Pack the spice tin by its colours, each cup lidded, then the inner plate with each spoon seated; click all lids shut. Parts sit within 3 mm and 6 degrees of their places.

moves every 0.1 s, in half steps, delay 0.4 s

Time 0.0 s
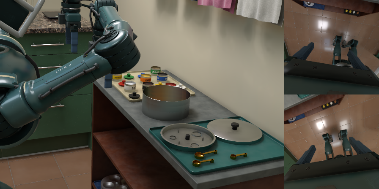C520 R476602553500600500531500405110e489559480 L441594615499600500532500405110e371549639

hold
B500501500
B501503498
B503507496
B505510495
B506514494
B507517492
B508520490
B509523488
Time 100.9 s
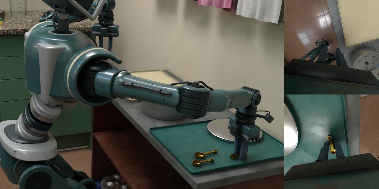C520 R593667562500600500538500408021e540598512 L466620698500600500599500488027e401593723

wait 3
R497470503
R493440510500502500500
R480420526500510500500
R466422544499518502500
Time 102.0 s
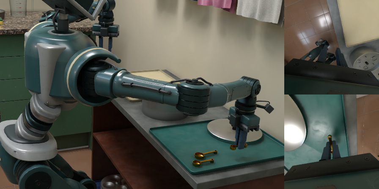C520 R592657565500600500536500407006e540595511 L466620698500600500599500488027e401593723

R433490584502550501500
R433490584502554501500
R433490584502556501500
R434490587500556500500
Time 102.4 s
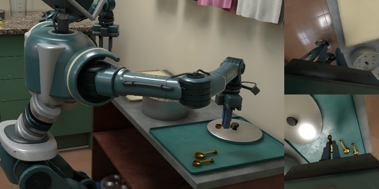C520 R580646580501600500512500401006e542591516 L466620698500600500599500488027e401593723

R432490586500556500500
R433490584502556501500e509478576
R435490585502556501500e505482574
R435490585502554501500e501484583
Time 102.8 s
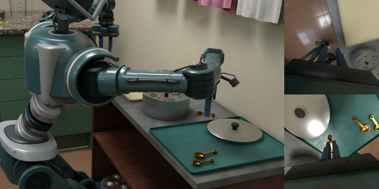C520 R566644598500600500474500403006e546589527 L466620698500600500599500488027e401593723

R433490584500552500500e496484585
R435488585500548500500
R433490584502542501500
R435492585502538501500
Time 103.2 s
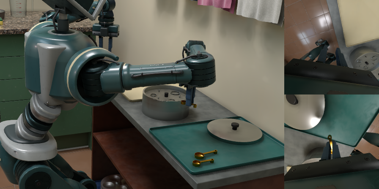C520 R552642617500600500438500422006e548585543 L466620698500600500599500488027e401593723

R436498583500528500500
R437506580500518500500
R453518558502510501500
R471526538
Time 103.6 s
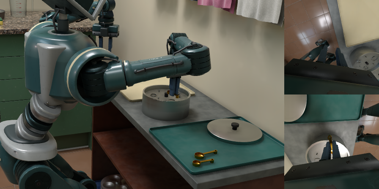C520 R540640633500600499416500445006e546582562 L466620698500600500599500488027e401593723

R488520517
hold
hold
hold
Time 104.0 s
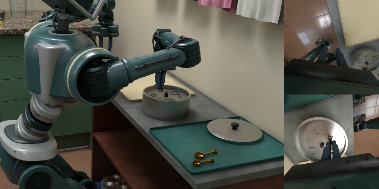C520 R527640651500600499408500461006e541582579 L466620698500600500599500488027e401593723

R500516500
R498530499
R498534499
R500526500
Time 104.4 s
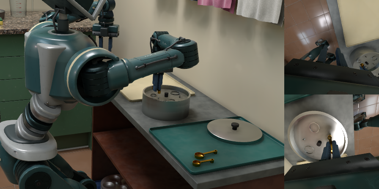C520 R525644654499600500407500462006e540584581 L466620698500600500599500488027e401593723

R500516500
hold
hold
hold
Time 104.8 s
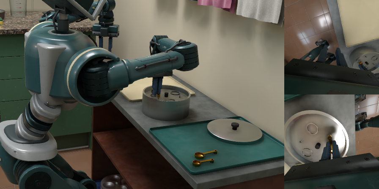C520 R525648654500600500407500462006e541586582 L466620698500600500599500488027e401593723

R500500500500500500512
hold
hold
hold
hold
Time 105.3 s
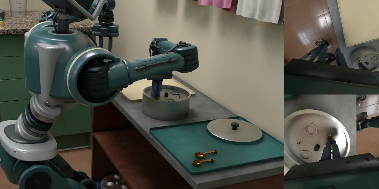C520 R525651654499600500407500462006e541587582 L466620698500600500599500488027e401593723

hold
R506474485
R512450466500502500500
R523452436501512498503e520464434
R534472410498522499500e525472411
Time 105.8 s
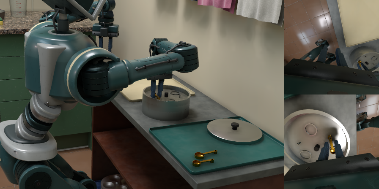C520 R525651654499600500407500462018e541587582 L466620698500600500599500488027e401593723

R541490396498534499500
R540500393500542500500
R538506392500548500500
R540508393499552502500
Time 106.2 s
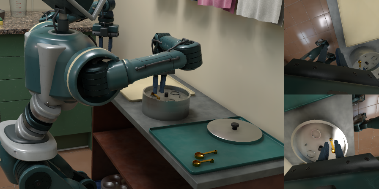C520 R527643647500600501406500465021e543583574 L466620698500600500599500488027e401593723

R540508393497556501500
R540506393498560499500
R539506395498560499500e479506393
R539506395500562500500e470508393
